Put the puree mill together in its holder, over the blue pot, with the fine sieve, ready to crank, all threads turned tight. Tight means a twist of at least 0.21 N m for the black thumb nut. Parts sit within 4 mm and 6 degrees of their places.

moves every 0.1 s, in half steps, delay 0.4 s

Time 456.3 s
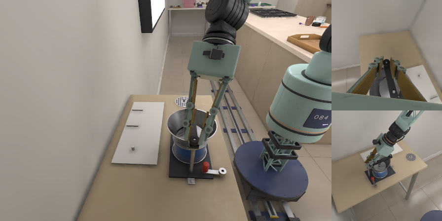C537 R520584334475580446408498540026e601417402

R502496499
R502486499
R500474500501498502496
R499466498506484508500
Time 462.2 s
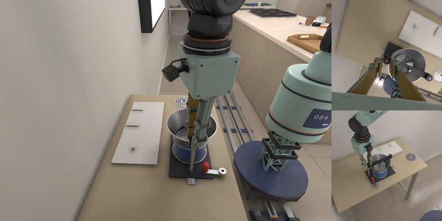C537 R519585333500600500486500599025e599427380

R499502498500580500500
R499502498498580501500
R499502498498580501500
R499502498498580501500
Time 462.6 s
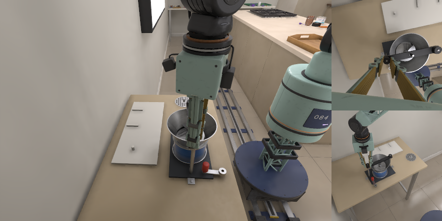C537 R519585333500600501553499585025e598427380

R499502498498580501500
R500502500498580501500
R502502499500580500500
R502502499500580500500
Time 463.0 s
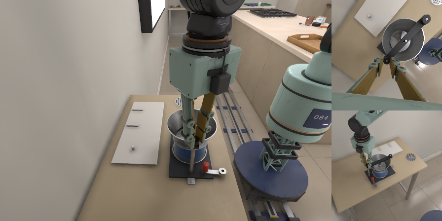C537 R519585333500600500589500545025e598427380

R502502499500580500500
R502502499500580500500
R502502499500580500500
R502502499500580500500
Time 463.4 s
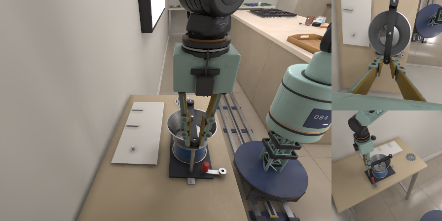C537 R519585333500600500599500484025e598427380

R502502499500580500500
R502502499500580500500
R502502499500580500500
R502502499500580500500
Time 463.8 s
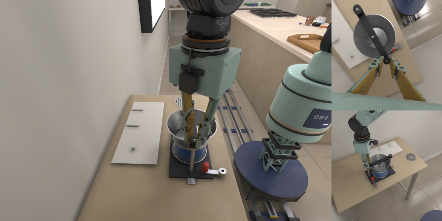C537 R519585333500600500571500430025e598427380

R502502499500580500500
R503502498500578500500
R502502496500580500500
R502502496500580500500
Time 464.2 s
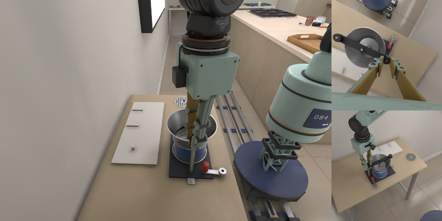C537 R519585333500600500517500401025e598427380

R501502497500580500500
R501502497500580500500
R501502497500578500500
R502502496500580500500
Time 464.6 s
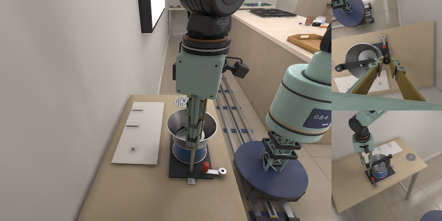C537 R519585333500600500456500410025e598427380

R502502496500580500500
R501502497499580498500
R501502497497580499500
R501502497498580501500
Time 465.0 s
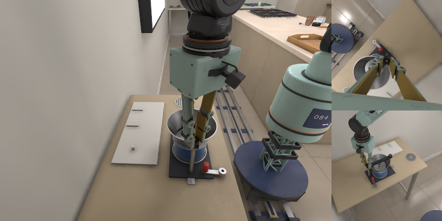C537 R519585333500600501409500459025e599427380

R501502497500580500500
R501502497500580500500
R501502497498578501500
R499502496498568501510
